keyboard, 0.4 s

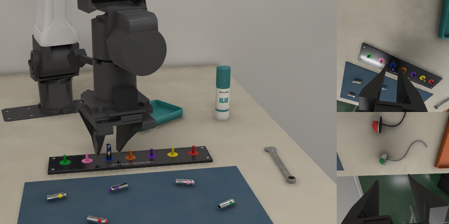R -649 226 413, 3 100 1, 94 -3 35, 75. L -90 319 710, -1 100 -1, 92 2 40, 30. Camera 1146, 0 35 94, 100 0 0

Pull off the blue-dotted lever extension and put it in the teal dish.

L> f4 x6
